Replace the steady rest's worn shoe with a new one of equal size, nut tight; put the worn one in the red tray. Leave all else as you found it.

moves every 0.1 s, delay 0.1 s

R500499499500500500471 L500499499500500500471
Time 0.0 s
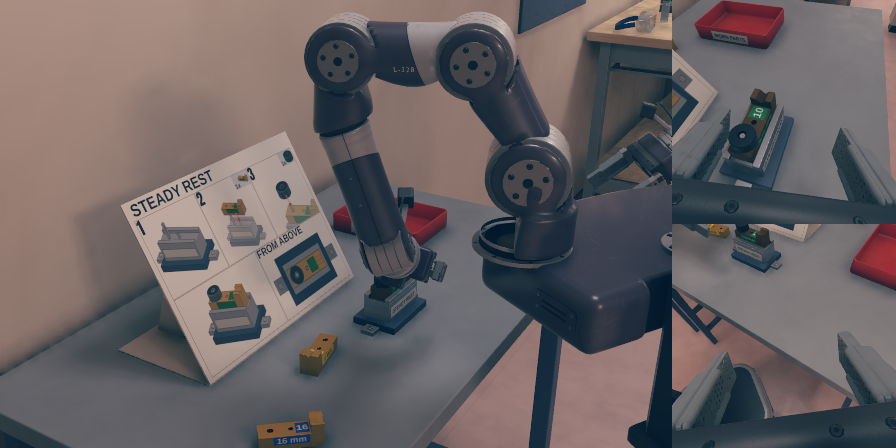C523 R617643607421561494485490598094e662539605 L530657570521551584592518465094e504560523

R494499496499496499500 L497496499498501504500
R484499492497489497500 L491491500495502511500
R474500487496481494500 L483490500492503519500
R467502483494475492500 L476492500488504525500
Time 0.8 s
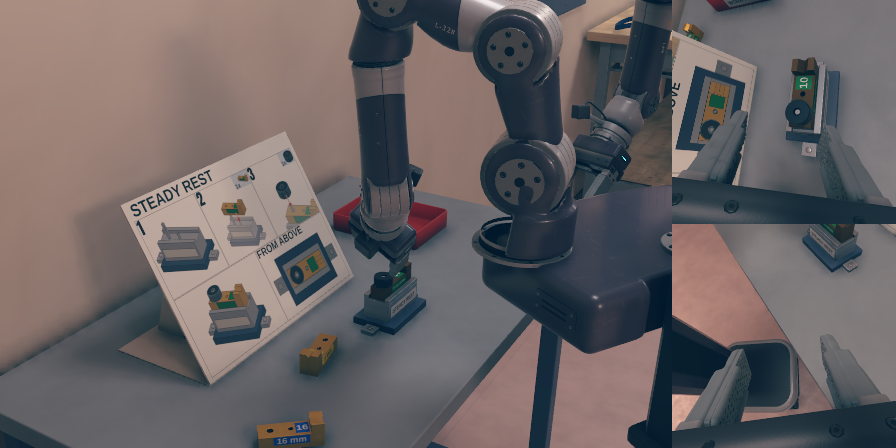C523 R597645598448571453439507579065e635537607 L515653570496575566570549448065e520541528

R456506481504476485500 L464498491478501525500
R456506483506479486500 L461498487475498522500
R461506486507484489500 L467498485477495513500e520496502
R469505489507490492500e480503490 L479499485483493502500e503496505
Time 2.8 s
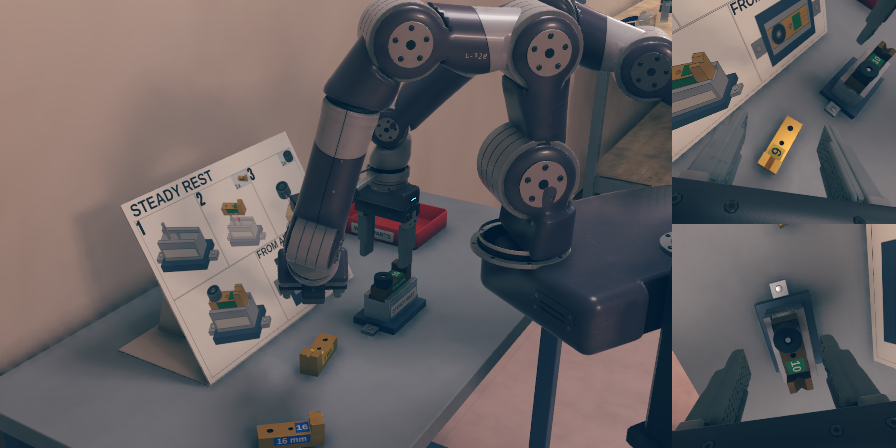C523 R521658576500600500419500558065e575557567 L491654542495567574600500506065e520550504

L501500500500500500500
hold
R501500500
hold
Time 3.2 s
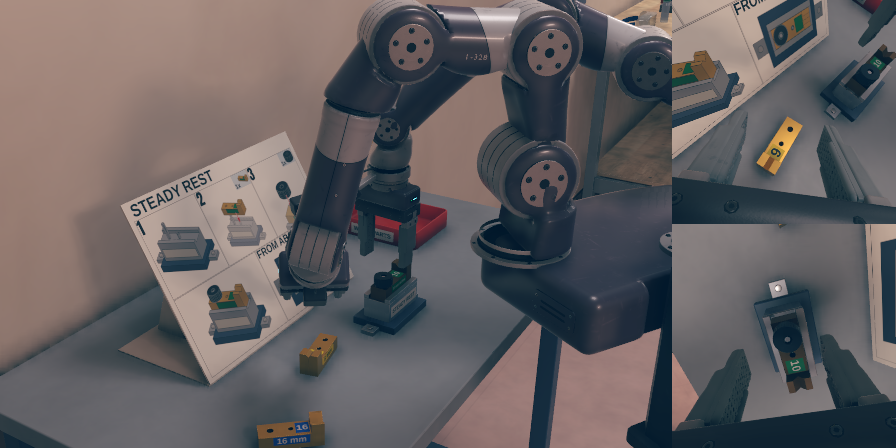C523 R521659576500600500419500558065e575557567 L491654542495567574600500507065e520551503

R502499500 L502498499
R503499500 L503498499
hold
L502499500
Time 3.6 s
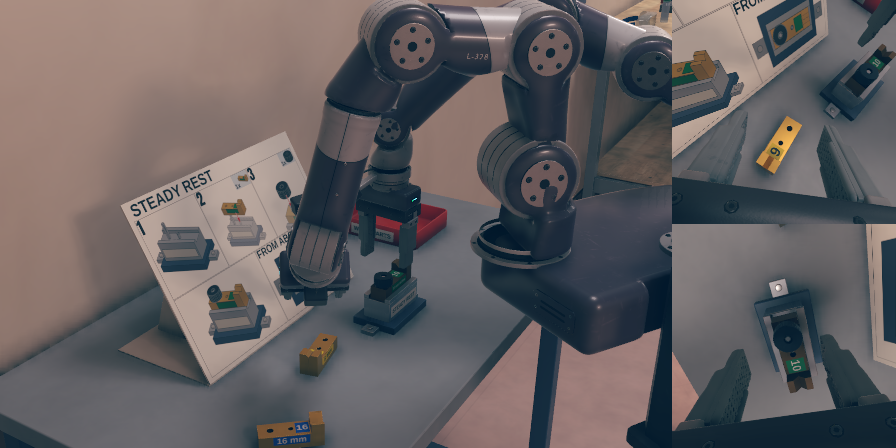C523 R522659576500600500419500558065e575557567 L491654541495567574600500507065e520551503

R501499500
hold
R501502500500500500481
R500510501
R499518502499501499500
R498521501
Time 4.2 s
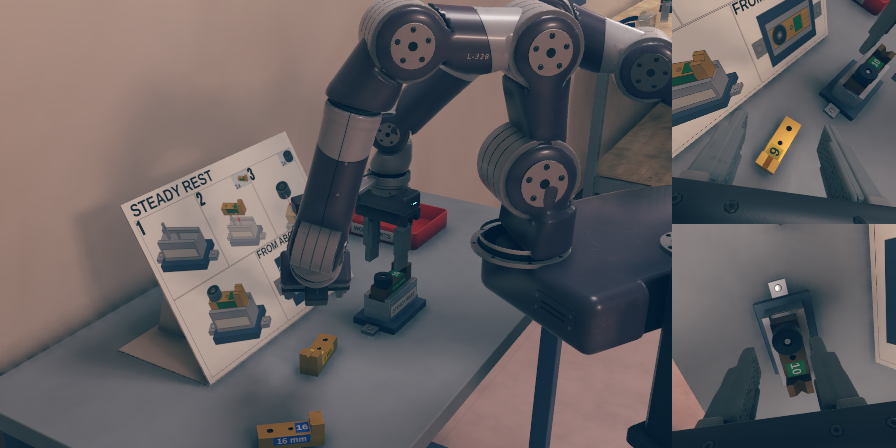C523 R522662576500600500419500558046e575558567 L491654541495567574600500507065e520551503

R499519501500500500500
R501514500
R501508500
R501503499
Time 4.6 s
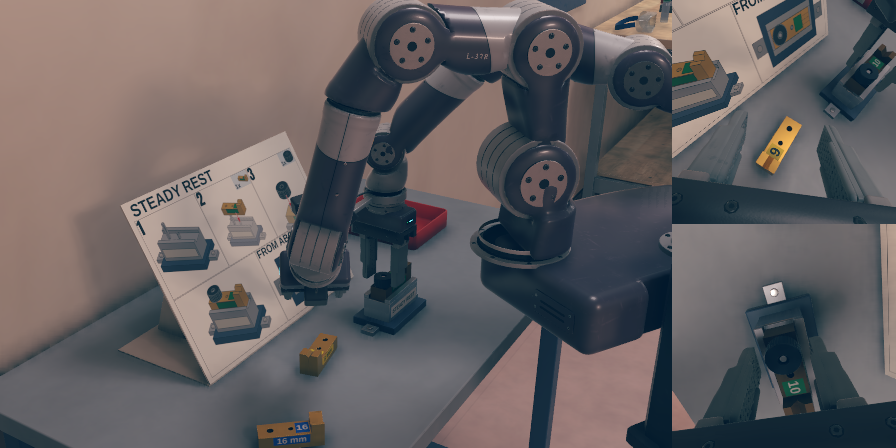C523 R521669577501600500419501559046e572565568 L491654541495567574600500507065e520551503

hold
hold
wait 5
R501499500500500500460
R501499499500500500460
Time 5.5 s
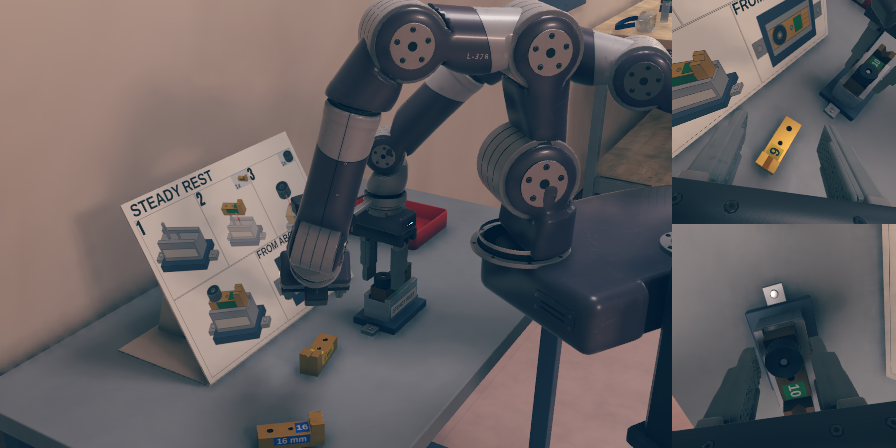C523 R521670577501600500419501558046e572566568 L491654541495567574600500507065e520551503

R502499499500500500462
hold
R501499500500497500500
R501499500500487500500
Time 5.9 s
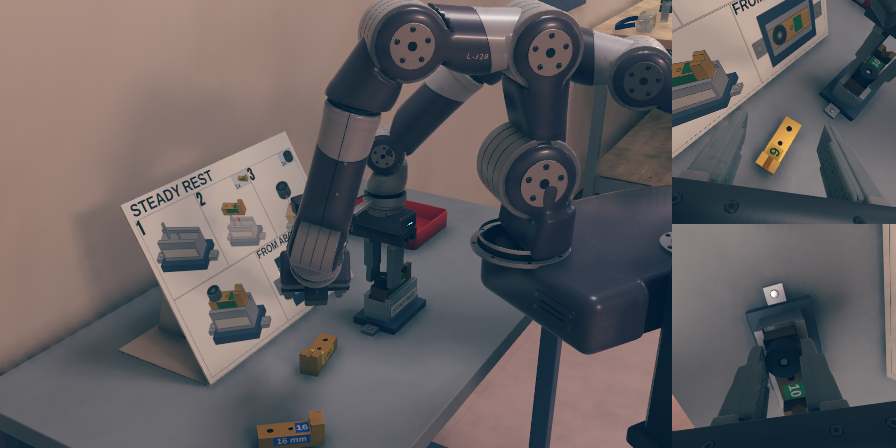C523 R521670577501600500419501558031e572566568 L491654541495567574600500507065e520551503

R501499500500474501500
R501499500500460501500
R501499500500451500500
R501499500500447500500
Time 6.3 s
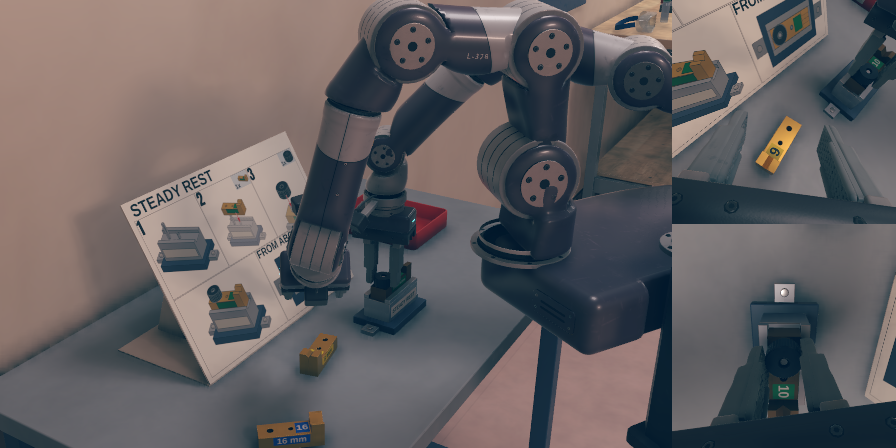C523 R521670577501600500404501526031e572566568 L491654541495567574600500507065e520551503

R501499500500446501500
R501499500500446501500
R501499500500445500500
R501499500500445500500
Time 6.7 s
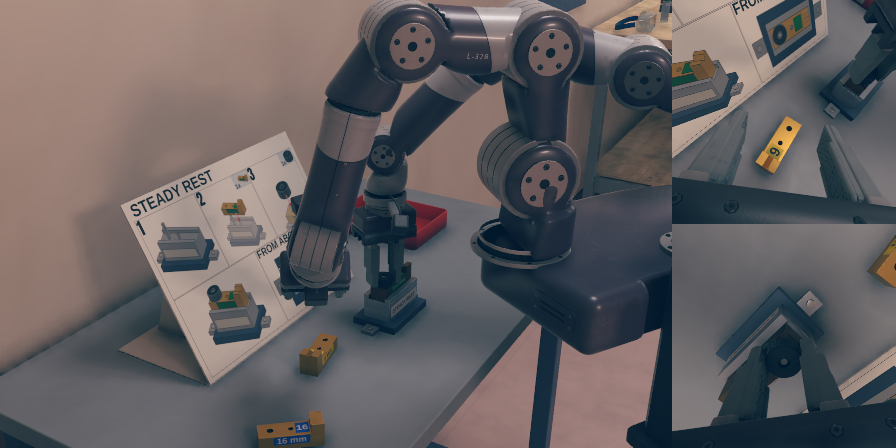C523 R521670577501600500413501451031e572566568 L491654541495567574600500507065e520551503

R501499500500446500500
R501499500500446500500
R501499500500446500500
R501499500500446500500
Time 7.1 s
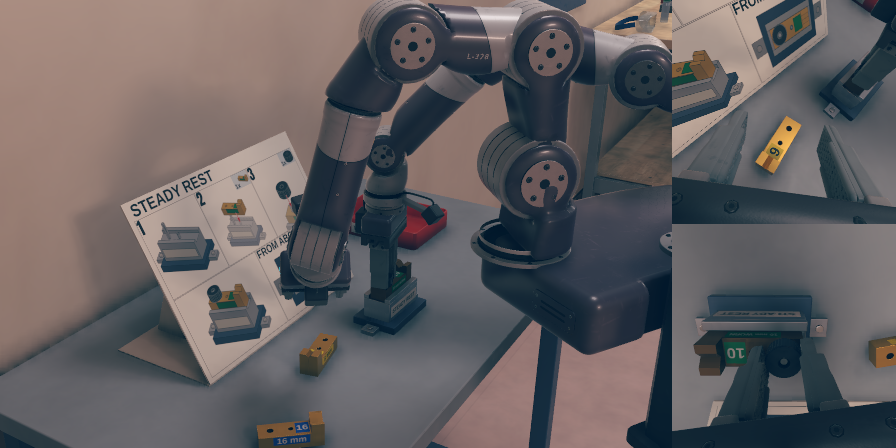C523 R521669577501600500474500403031e572566568 L491654541495567574600500507065e520551503

R501499500500446500500
R501499500500446500500
R501499500500446500500
R501499500500446500500
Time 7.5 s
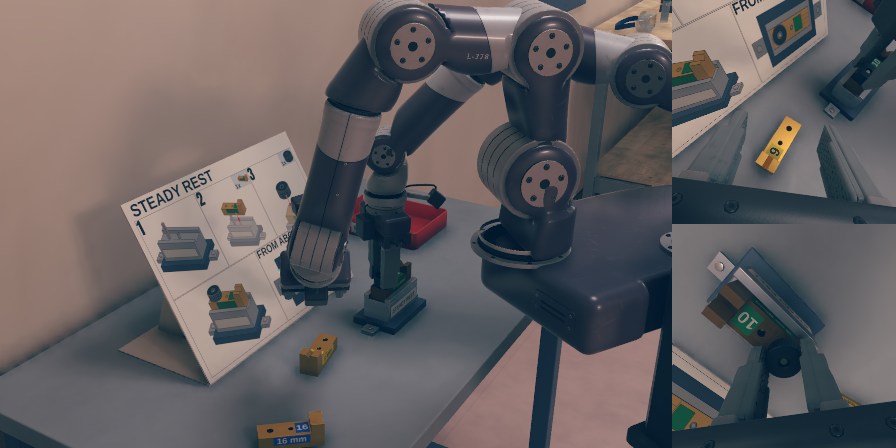C523 R521669577501600500550500413031e572566568 L491654541495567574600500507065e520551503

R501499500500446500500
R501499500500446500500
R501499500500446500500
R501499500500446500500
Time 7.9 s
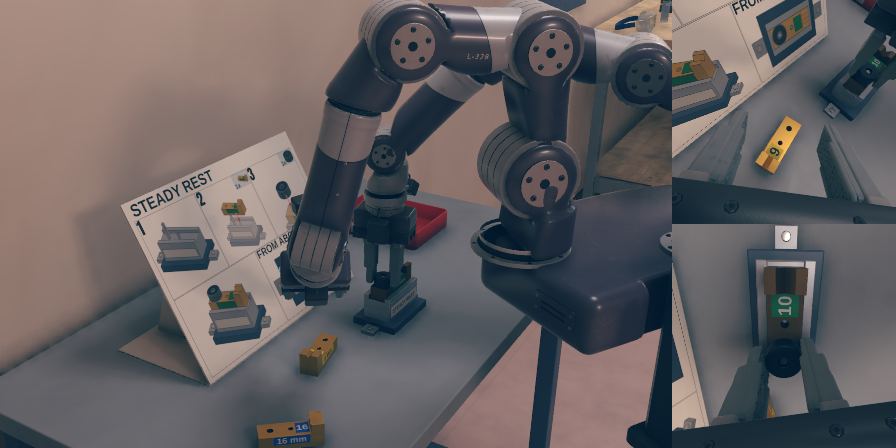C523 R521669577501600500597500475031e572566568 L491654541495567574600500507065e520551503

R501499500500445500500
R501499500500446500500
R501499500500446500500
R501499500500446500500
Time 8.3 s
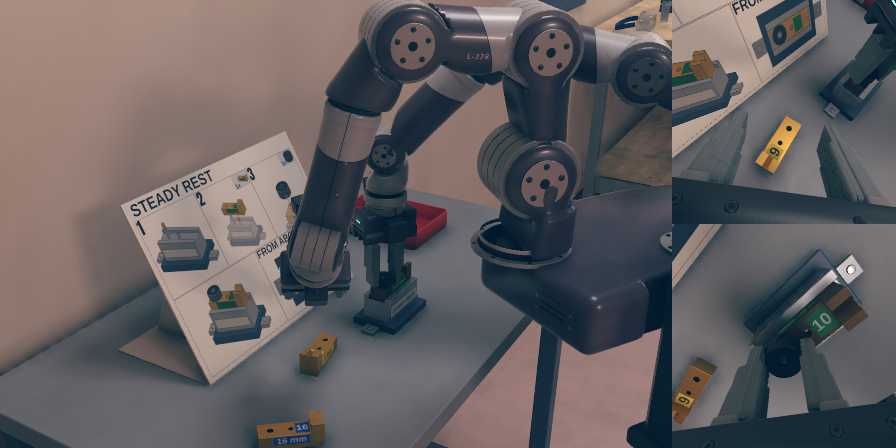C523 R521669577500600500586500551031e572566568 L491654541495567574600500507065e520551503

R501499500500453500500
R501499500500472500500
R501499500500490500500
hold
